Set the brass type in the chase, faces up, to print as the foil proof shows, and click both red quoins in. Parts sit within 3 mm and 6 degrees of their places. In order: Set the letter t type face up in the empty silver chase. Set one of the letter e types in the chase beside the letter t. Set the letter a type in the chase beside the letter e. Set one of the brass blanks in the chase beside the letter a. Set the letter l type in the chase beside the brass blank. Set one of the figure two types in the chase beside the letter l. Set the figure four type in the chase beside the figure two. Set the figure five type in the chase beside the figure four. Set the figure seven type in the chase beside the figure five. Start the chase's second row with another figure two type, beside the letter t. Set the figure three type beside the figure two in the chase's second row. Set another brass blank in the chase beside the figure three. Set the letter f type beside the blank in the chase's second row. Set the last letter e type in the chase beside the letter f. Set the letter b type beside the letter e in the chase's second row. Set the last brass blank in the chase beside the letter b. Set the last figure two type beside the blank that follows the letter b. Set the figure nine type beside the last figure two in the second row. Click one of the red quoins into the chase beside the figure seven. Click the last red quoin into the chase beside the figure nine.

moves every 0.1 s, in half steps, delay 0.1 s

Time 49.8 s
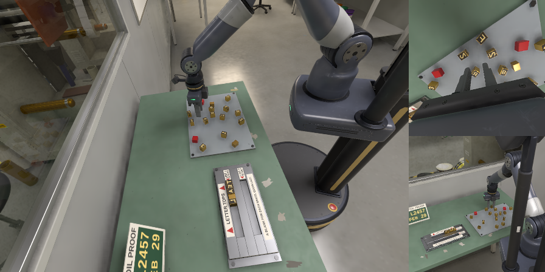C548 R483640409501600500511500599029e543519409

R488508545502480501500
R496508523
R501504507500498500500
R501502503
hold
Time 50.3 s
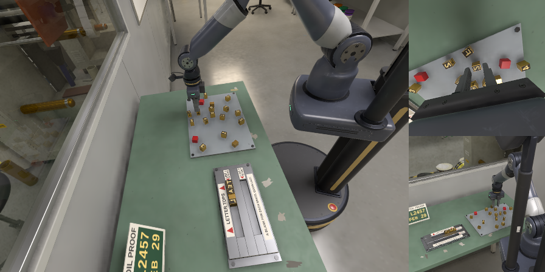C548 R481642417501600500498500600029e540522415

hold
R503498499
hold
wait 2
R503498499
hold
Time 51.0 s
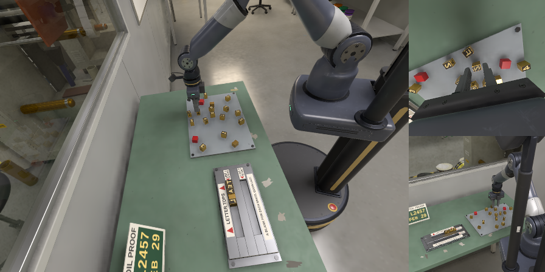C548 R481642417501600500499500600029e540522415

hold
hold
R502506501
R502514501
R502520501
R502518501
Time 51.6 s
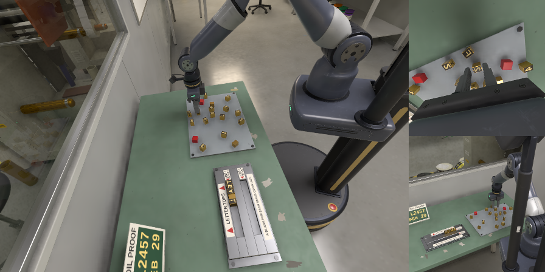C548 R481645417501600500499500600029e539524414

R502512501
R502506501
R502502501
hold
R502498501500500500471
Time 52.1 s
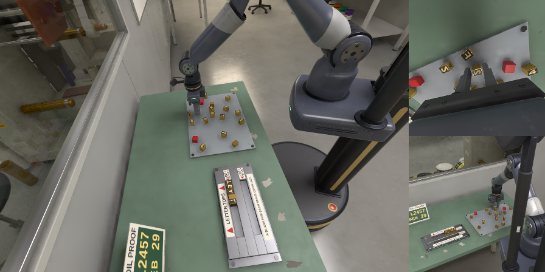C548 R481647417501600500499500600029e538525414

hold
hold
hold
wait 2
R504492502
R504482502
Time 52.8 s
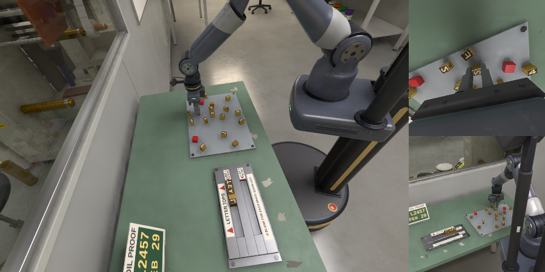C548 R481647417501600500499500600020e538525414

R503470499500498500500
R502460495
R506458481499492502500
R515464463500484500500
R521478435500472500500
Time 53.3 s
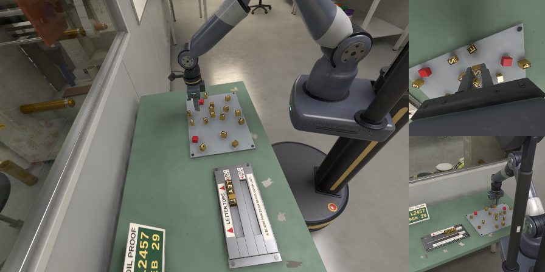C548 R482637413501600500492500600020e543519412

R525488411500462500500
R531494393500454500500
R533496390500452500500
R534498386500452500500
R534500386498450499500
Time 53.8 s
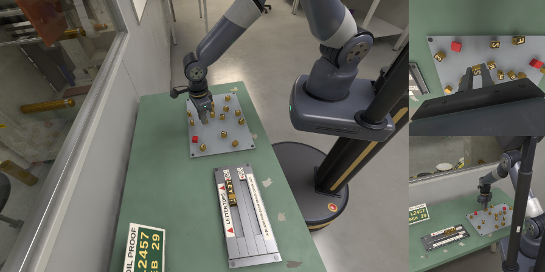C548 R489636388501600501457499590020e546516400

R534500386498450499500
R533498385498450499500
R533496383499450502500
R534498388499452502500
R534498386498452499500
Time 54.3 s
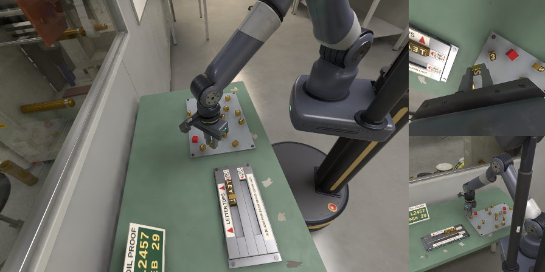C548 R498636353500600501418499557020e552517381

R533498385498450499500
R533498385500450500500
R534498388500452500500
R534500388498452499500
R531502393498454499500
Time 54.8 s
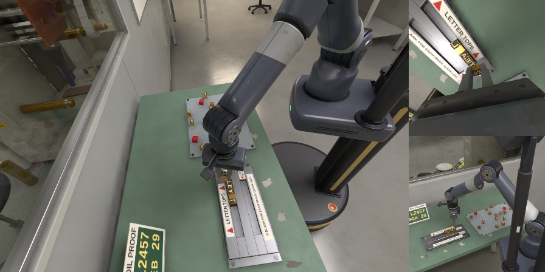C548 R506636324500600501402500518020e556522368

R525506411500462500500
R519510434500470500500
R511510461498482499500
R506508481497492501500
R502504495
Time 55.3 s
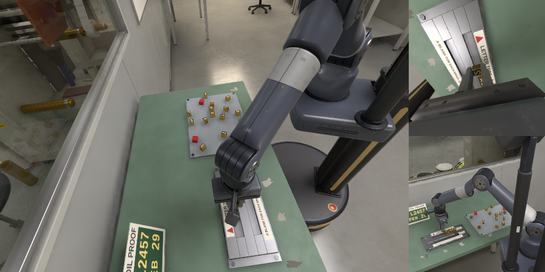C548 R511639306500600501401500490020e558530356

hold
R501500503
hold
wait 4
R499496502
hold
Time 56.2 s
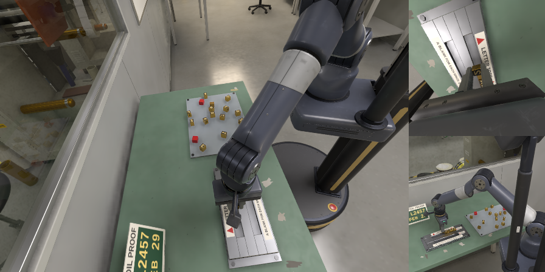C548 R511640305500600501401500489020e558530356

R501498503
hold
hold
R502506501
R501514503
R501516503
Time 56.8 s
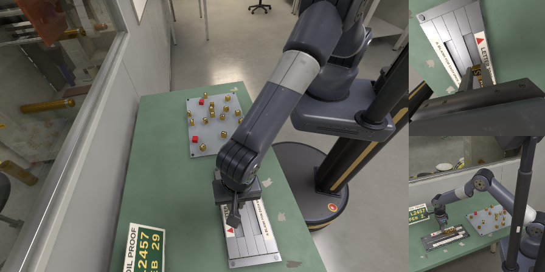C548 R511641305500600501401500489020e558531355

R501516503
R501516503
R501514503
R501510503
R501508503
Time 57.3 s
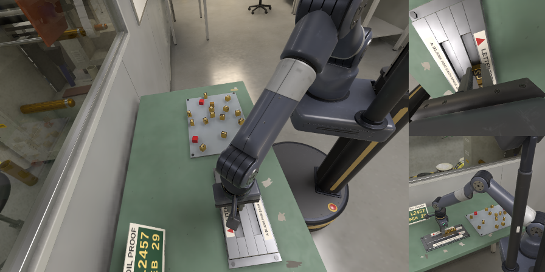C548 R511645306500600501401500489020e557533354

R502506505
R501504507
hold
hold
R501500503500500500510
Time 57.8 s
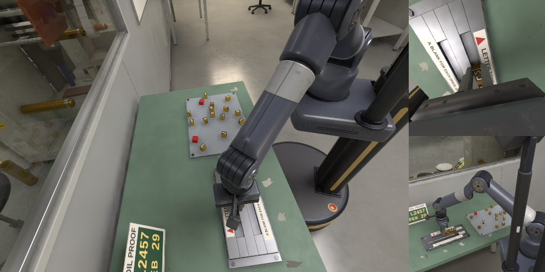C548 R511647306500600500401500489020e556534354

R501498503500500500509
hold
R502496501
R502492501
R502486501
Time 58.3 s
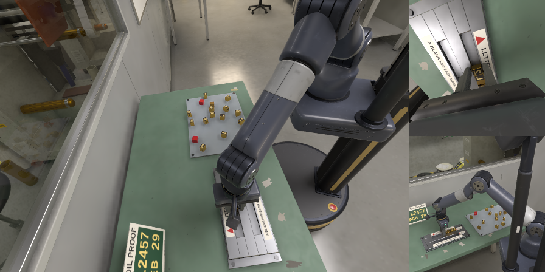C548 R511647306500600500401500489029e556534354

R501478503
R499470506500502500500
R498468523500506500500
R494474546500514500500
R489482576500524500500
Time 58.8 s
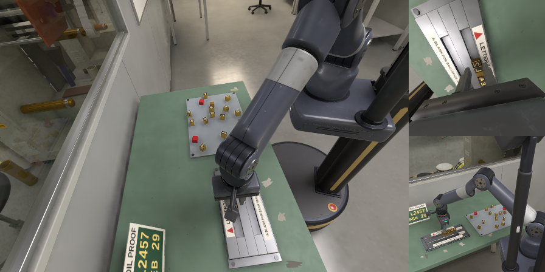C548 R511640309500600500400500493029e558530357

R487492602500530500500
R484496618500534500500
R483498629500540500500
R481498632500540500500
R482500630503540499500
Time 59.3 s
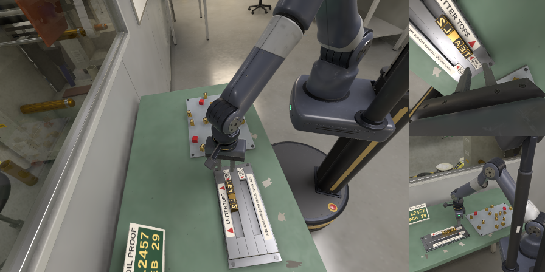C548 R506639339500600500403500524029e555519372

R481500632503540499500
R482498630500540500500
R481498632500540500500
R481498632502540501500
R481500632502540501500
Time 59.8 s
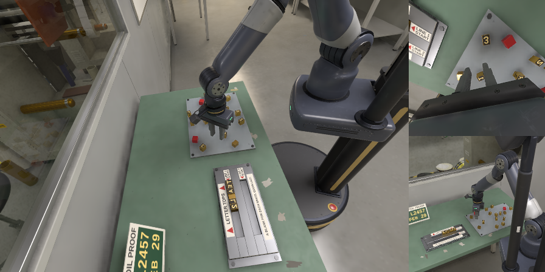C548 R501639378501600500421500562029e551513394

R482500630500540500500
R483498629500540500500
R481498632502540501500
R481498632502538501500
R481500632502540501500
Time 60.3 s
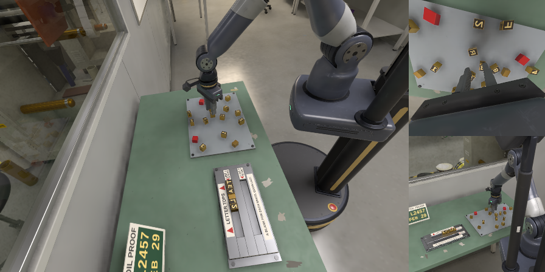C548 R496639410500600500447500584029e549513409

R481500628502540501500
R482504621500536500500
R486506603500530500500
R489508581502524501500
R495508548502516501500
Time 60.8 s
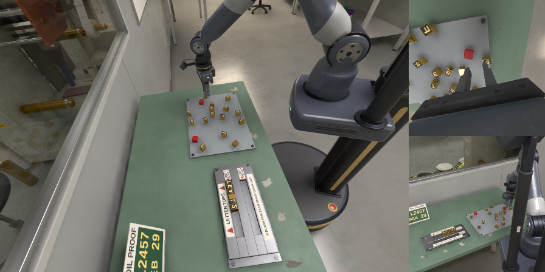C548 R491640442500600499477501597029e546517427

R497508521
R499506506
hold
hold
hold
R503498499500502500500
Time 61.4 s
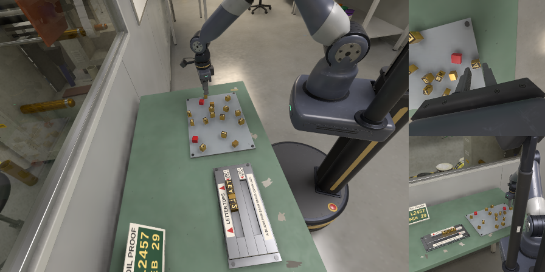C548 R491642447500600500482500598029e545519430

R503500499
R502506501500500500500
R502514501
R502518501
R502518501
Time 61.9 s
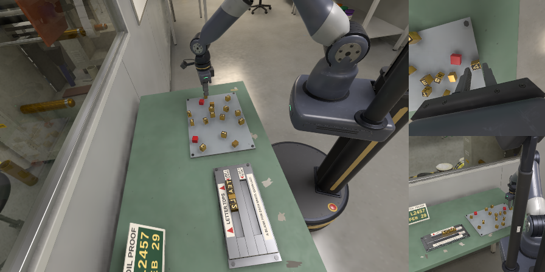C548 R491644447500600500482500598029e544520431

R502514501
R502508501
hold
hold
R502498501500500500471
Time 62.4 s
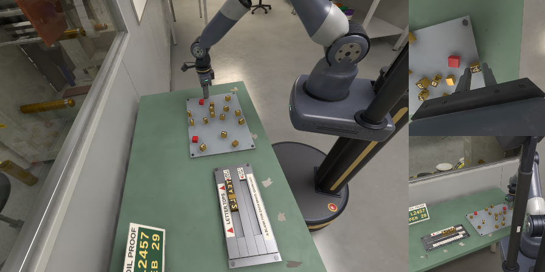C548 R491647447500600500482500598029e543522431

hold
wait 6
R503500499
hold
hold
R503492499
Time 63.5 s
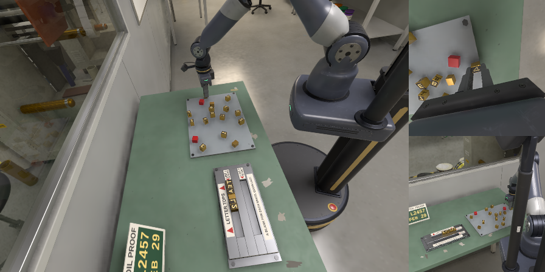C548 R491647447500600500482500598020e543522431

R503482499
R501470498
R502462495500502500500
R506460478500506500500
R508464459500512500500
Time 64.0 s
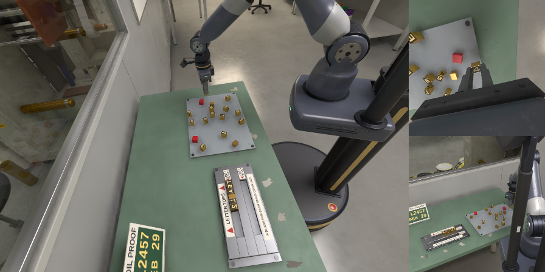C548 R491640445501600500483500599020e545519430

R512478431500522500500
R516490406500532500500
R519496390500536500500
R519498381498538499500
R519498377498540499500
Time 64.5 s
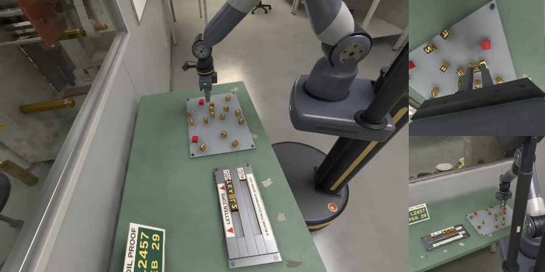C548 R495636419501600501513499599020e549512415

R519498377500540500500
R521498378499540502500
R520498379497540501500
R520498379498540499500
R519498377498542499500
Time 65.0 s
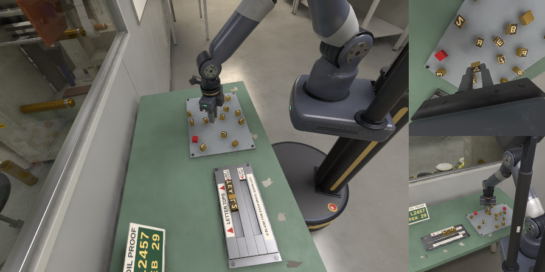C548 R499636389501600501545499589020e551511401

R520498379498540499500
R520498379500540500500
R518498379500540500500
R518498379497540501500
R519498381498540499500
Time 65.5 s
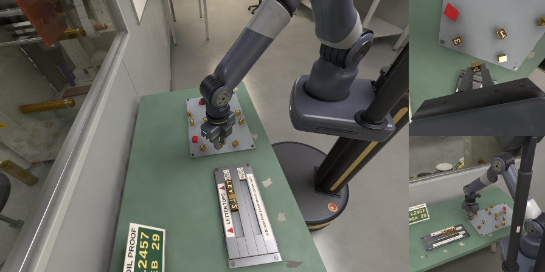C548 R504636352501600501577499563020e555515380

R520498379498542499500
R520498379500542500500
R518498379500540500500
R516500382498538499500
R518502387497538501500
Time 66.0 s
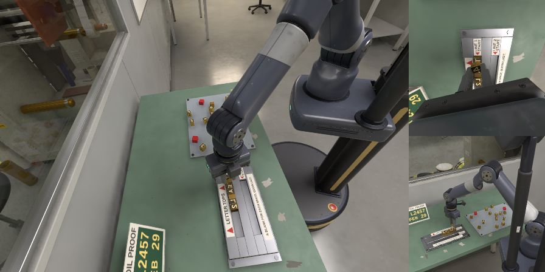C548 R509637318502600501595498530020e557524363

R516506408499532502500
R511508428500524500500
R507510457498514499500
R505508480498506499500
R502506495
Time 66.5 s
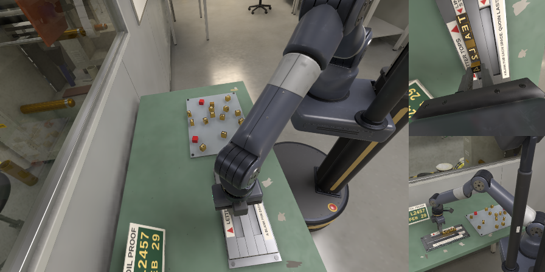C548 R511639301502600500599498511020e558533354

R500502500
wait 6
R501498503
hold
hold
hold
R501504503
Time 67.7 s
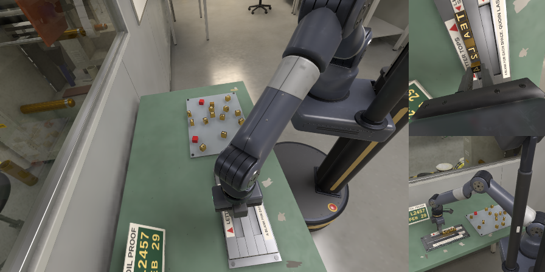C548 R511640301502600500599498511020e558533354

R501512503
R501518503
R501518503
R501516503
R501512503
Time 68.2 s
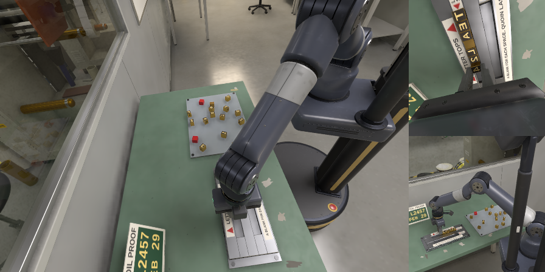C548 R511645301502600500599498511020e557535353

R501510503
R501508503
R500506504
R498504508
hold
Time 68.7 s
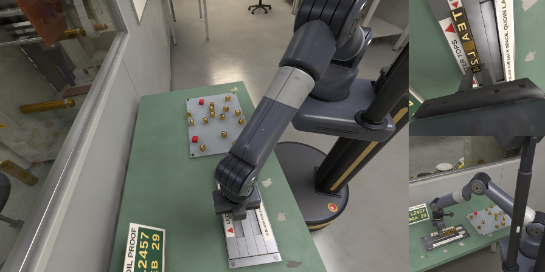C548 R511647302502600500599498511020e556536352

R500502504
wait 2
R501500503502500501510
R501500503502500501509
R501498503
hold
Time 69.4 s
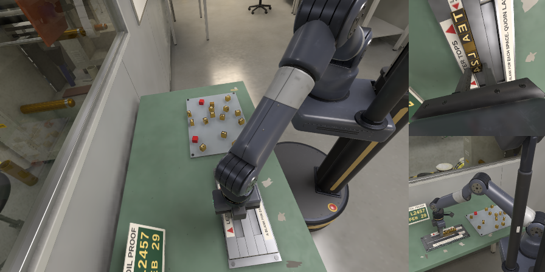C548 R511647302502600501599498511029e556536352

R502492501
R502486501
R501476503
R501470507
R503470523499498502500
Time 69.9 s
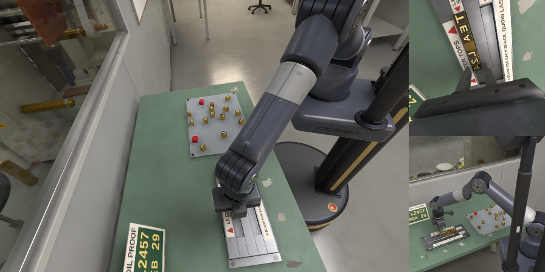C548 R511643302502600501599498511029e557535353

R502474543500496500500
R503480572498492499500
R504490597500488500500
R507496615500486500500
R507500624500486500500
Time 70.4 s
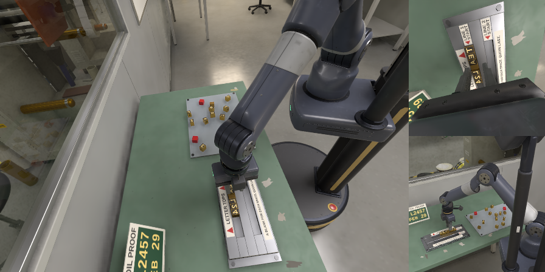C548 R512638320501600500598499518029e558524362

R505500628500486500500
R506498626500484500500
R506498626502484501500
R507500624502486501500
R506500626500486500500
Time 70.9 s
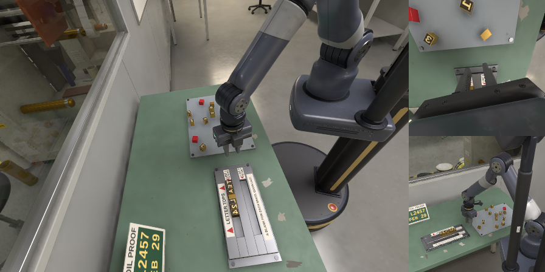C548 R514638358501600500594499533029e558511383

R506500626500484500500
R506498626502484501500
R504498625502486501500
R504500625502486501500
R505500628502484501500
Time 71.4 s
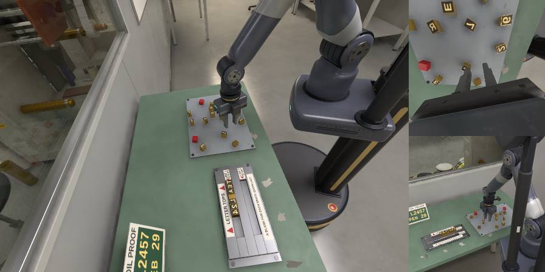C548 R515638392501600499589500546029e558507401

R506500626500484500500
R505498628500486500500
R505500623502486501500
R506504617502486501500
R503508598502488501500
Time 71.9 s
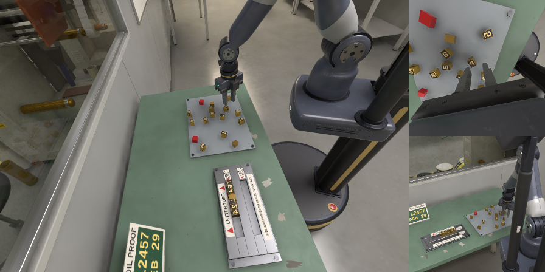C548 R517639425501600499581500558029e558506419

R502508578502490501500
R500508548
R501508522503498499500
R501506507
hold
